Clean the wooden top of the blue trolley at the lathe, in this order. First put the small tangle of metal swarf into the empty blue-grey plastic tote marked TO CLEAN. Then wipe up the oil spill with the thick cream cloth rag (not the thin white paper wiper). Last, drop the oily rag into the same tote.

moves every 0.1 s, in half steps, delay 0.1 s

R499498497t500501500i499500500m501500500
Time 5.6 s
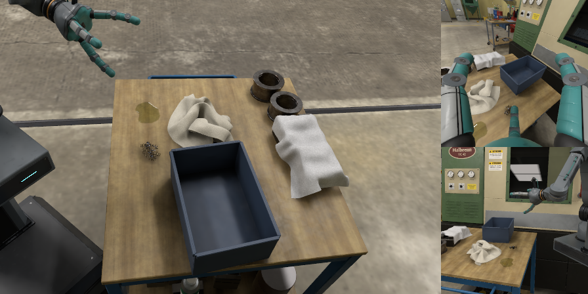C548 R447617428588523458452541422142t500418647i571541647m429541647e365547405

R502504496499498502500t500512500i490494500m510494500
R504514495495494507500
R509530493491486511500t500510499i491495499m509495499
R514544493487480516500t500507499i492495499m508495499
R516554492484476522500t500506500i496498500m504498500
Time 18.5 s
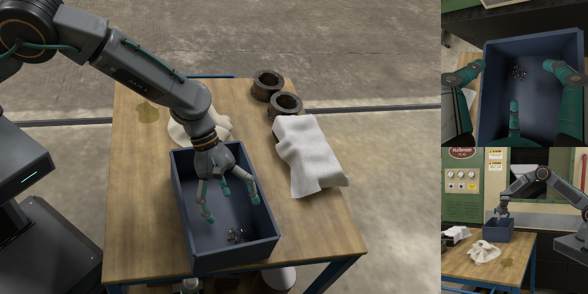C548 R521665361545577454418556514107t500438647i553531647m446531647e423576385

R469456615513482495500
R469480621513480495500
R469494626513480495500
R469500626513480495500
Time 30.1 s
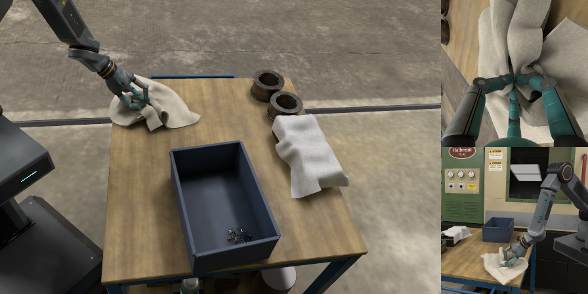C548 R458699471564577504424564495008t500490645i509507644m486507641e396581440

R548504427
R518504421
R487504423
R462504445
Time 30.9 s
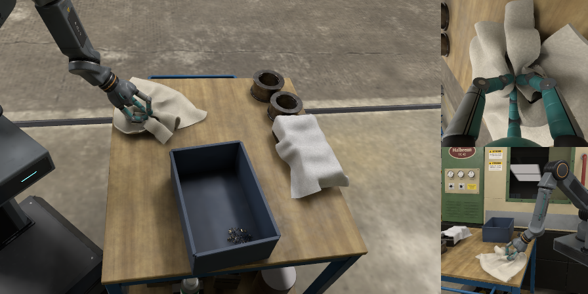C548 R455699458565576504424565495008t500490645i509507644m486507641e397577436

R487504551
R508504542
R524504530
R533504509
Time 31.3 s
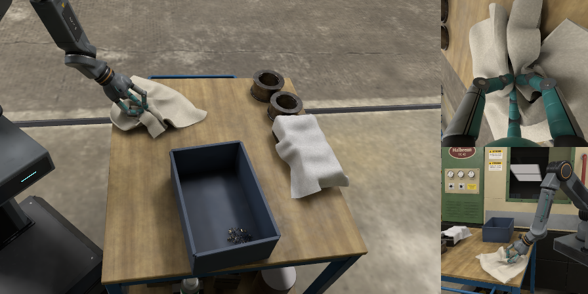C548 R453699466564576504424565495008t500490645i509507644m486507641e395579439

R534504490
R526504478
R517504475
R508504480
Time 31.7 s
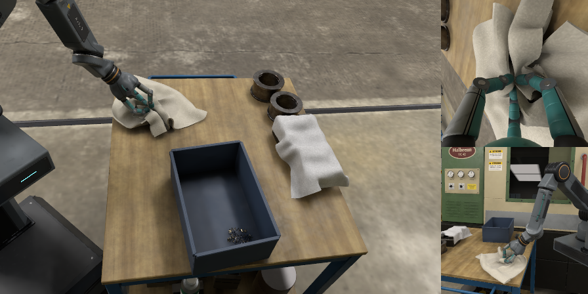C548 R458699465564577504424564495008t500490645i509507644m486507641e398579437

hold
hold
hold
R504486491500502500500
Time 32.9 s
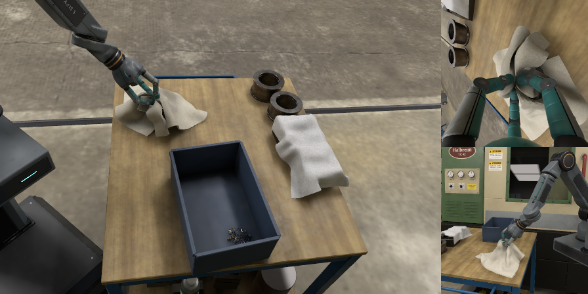C548 R465674453565576498424565503008t500490645i508508644m487507641e391562419

R544392436500514500500
R546394432500514500500
R546396432500514500500
R546396432500514500500
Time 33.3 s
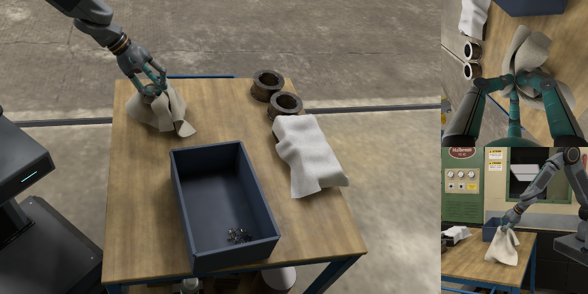C548 R473656442564576493424564509008t500490645i509507644m487507641e387555408

R547396433500514500500
R546396430500514500500
R546398432500514500500
R544404436500512500500
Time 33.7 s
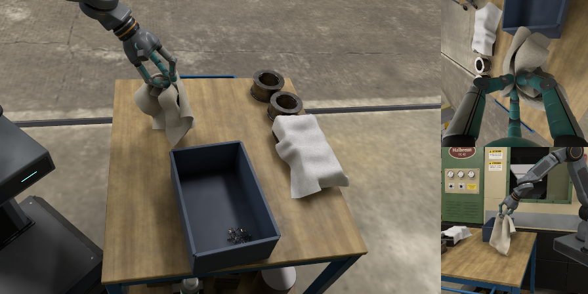C548 R481637430563577487425564516007t500490645i509507644m488508641e384551400

R538414444498512499500
R529432456
R520450467498506499500
R510470480500504500500
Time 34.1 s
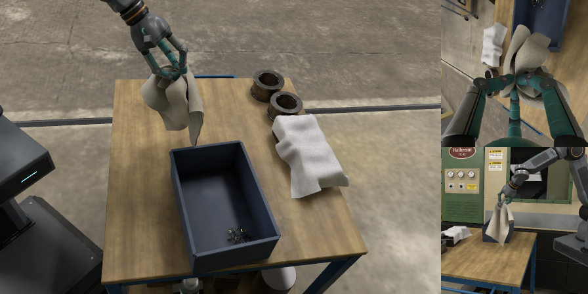C548 R487626422562577484426564519007t500490645i509507644m488508641e383550396

R505486489
hold
hold
hold
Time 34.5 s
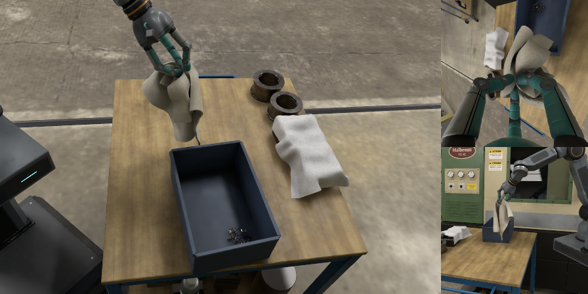C548 R488623420562577483426564520007t500490645i509507644m488508641e383550395

hold
hold
hold
hold
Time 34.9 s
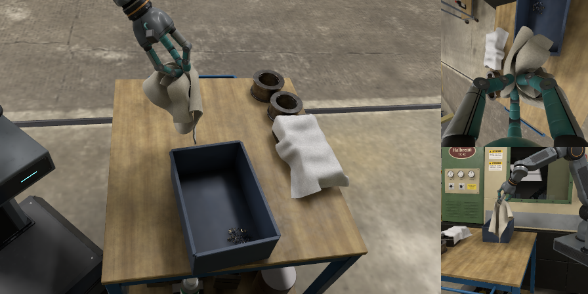C548 R488623420562577483426564520007t500490645i509507644m488508641e383550395

hold
hold
hold
hold
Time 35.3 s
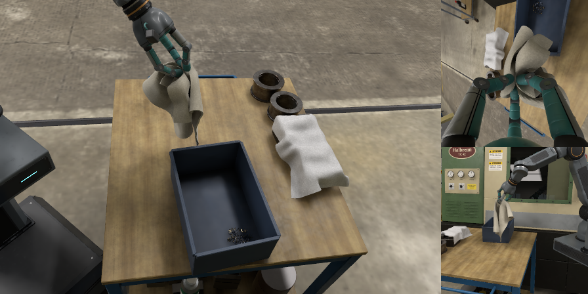C548 R488623420562577483426564520007t500490645i509507644m488508641e383550395

hold
hold
hold
hold
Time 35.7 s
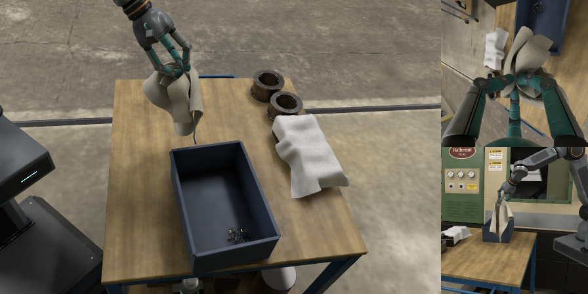C548 R488623420562577483426564520007t500490645i509507644m488508641e383550395

hold
hold
hold
hold
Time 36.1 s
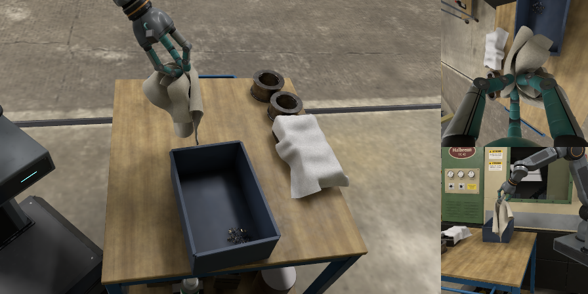C548 R488623420562577483426564520007t500490645i509507644m488508641e383550395

hold
hold
hold
hold
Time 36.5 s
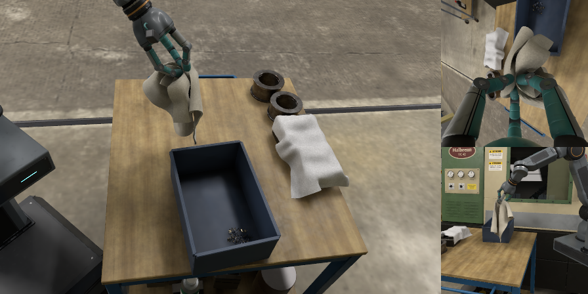C548 R488623420562577483426564520007t500490645i509507644m488508641e383550395

hold
hold
hold
hold
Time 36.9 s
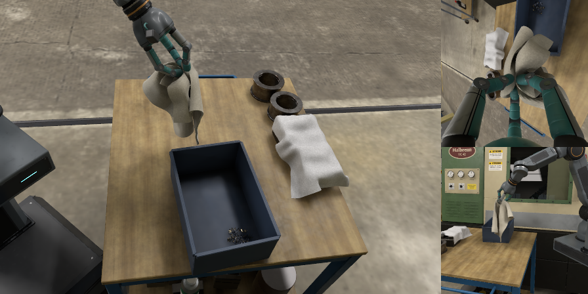C548 R488623420562577483426564520007t500490645i509507644m488508641e383550395

hold
hold
hold
hold
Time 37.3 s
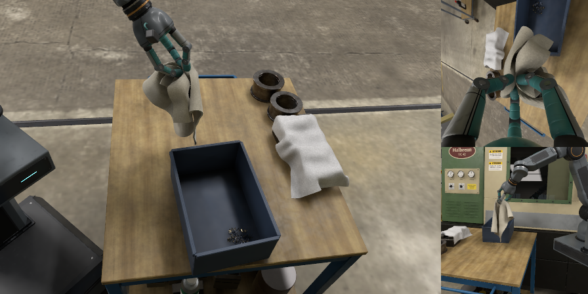C548 R488623420562577483426564520007t500490645i509507644m488508641e383550395

hold
hold
hold
hold
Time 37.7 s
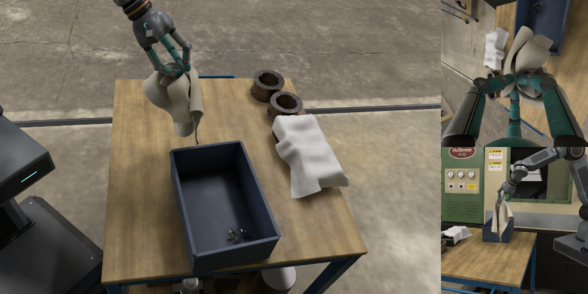C548 R488623420562577483426564520007t500490645i509507644m488508641e383550395

hold
hold
hold
hold
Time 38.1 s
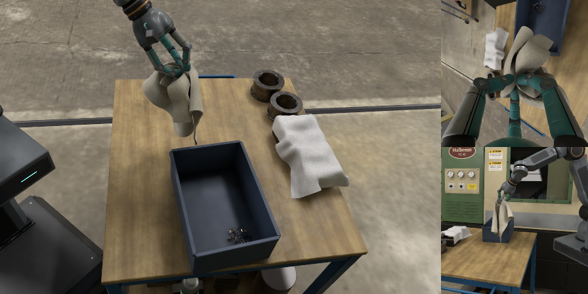C548 R488623420562577483426564520007t500490645i509507644m488508641e383550395

hold
hold
hold
hold
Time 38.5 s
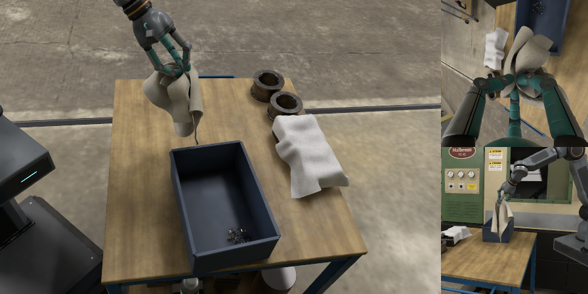C548 R488623420562577483426564520007t500490645i509507644m488508641e383550395

hold
hold
hold
hold
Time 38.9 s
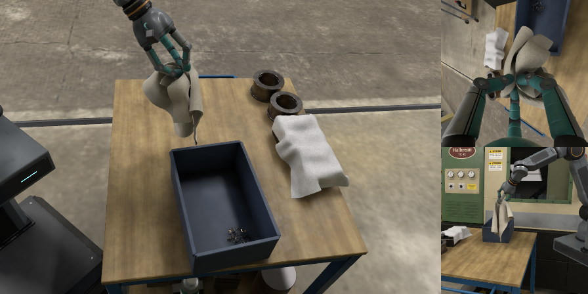C548 R488623420562577483426564520007t500490645i509507644m488508641e383550395

hold
hold
hold
hold
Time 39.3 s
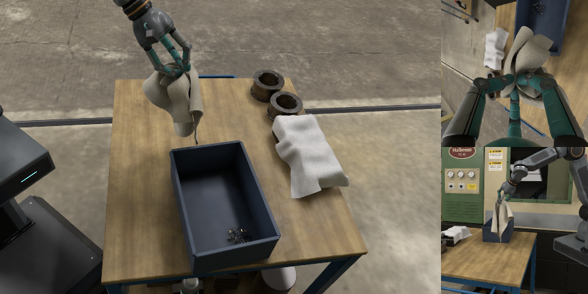C548 R488623420562577483426564520007t500490645i509507644m488508641e383550395

R508484486500502500500
R519470471500506500500
R534450449500508500500
R546440430500510500500
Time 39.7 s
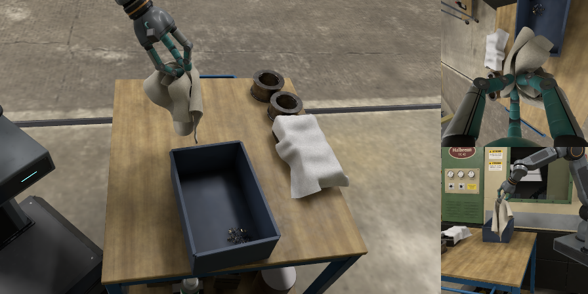C548 R490621418562577482426564521007t500490645i509507644m488508641e384550394

R557434415500512500500
R565438406500514500500
R570448399501514498500
R572460394501514498500
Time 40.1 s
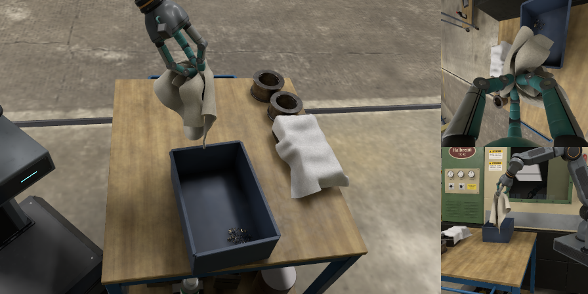C548 R499610404560577478428564526007t500490645i509507644m488508641e389552391

R574472390499514497500
R574486390498514499500
R575506393498516499500
R571528397500516500500
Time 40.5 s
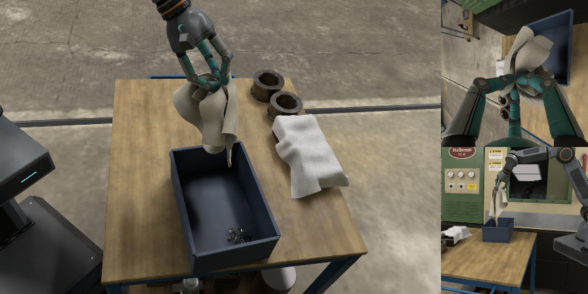C548 R512607386558577473430564532007t500490645i509507644m488508641e399556386

R556558417
R541584439
R520604467
R507614483
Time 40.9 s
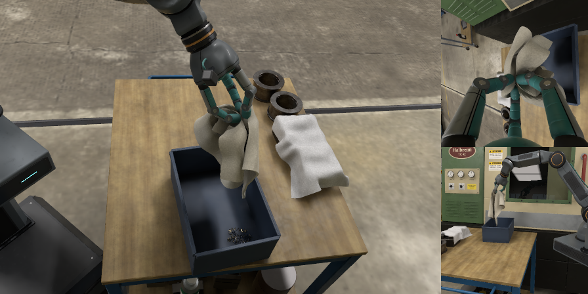C548 R521617372556577470432564536007t500490645i509507644m489508641e408562383

R500618496
R496620498
R496620498
R496622500
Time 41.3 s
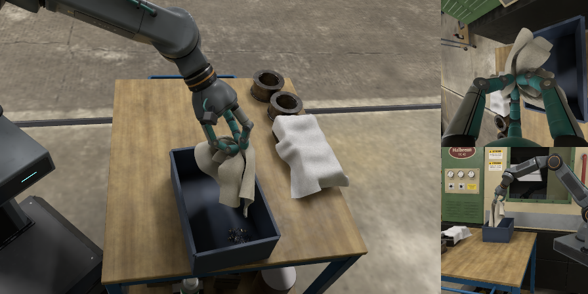C548 R522637371557577470432564536007t500490645i509507644m489508641e412565383

R496622498
R497622501
R498622499
R498620499
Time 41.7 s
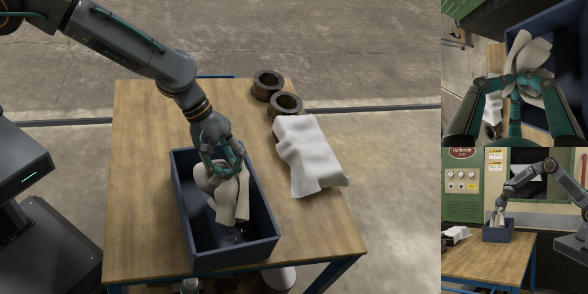C548 R522658371557577470432564536007t500490645i509507644m489508641e419572384

R496614498
R496606498
R496584498
R497562501
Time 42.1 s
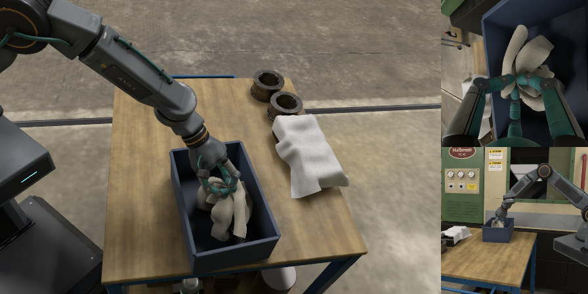C548 R521678371557577470432564536007t500490645i509507644m489508641e426580384

R498532499
hold
hold
hold
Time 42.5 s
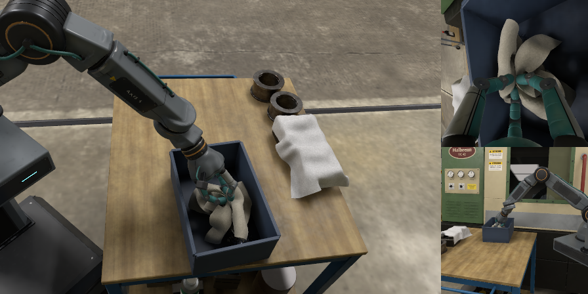C548 R521684371557577470432564536007t500490645i509507644m489508641e428582385

Rt500530478i468480469m526483479
R498496499t500515490i481487484m514490491
R498494499t500481502i512505501m487506505
R498492499t500463503i535519503m466518506
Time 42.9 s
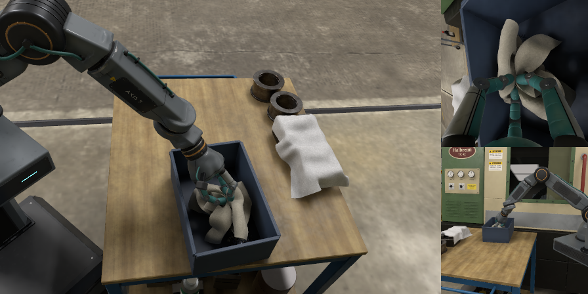C548 R521684371557577470432564536009t500489645i510507644m488508641e428582384

Rt500457501i540523502m462521505
R498492499t500469499i530518500m473515501
Rt500487499i512508499m489506499
R498490499i503502500
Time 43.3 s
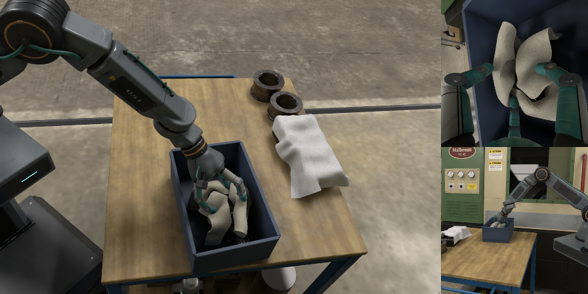C548 R521683371557577470432564536093t500445646i547527646m453527647e428582384

R493478501
R488460504
R482436508
R476416512
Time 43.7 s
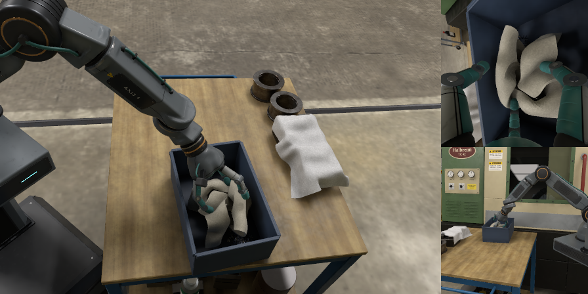C548 R521679372557577470432564536096t500444647i549528647m452528646e425578385

R471402512
R469394513
R469390513
R470392514
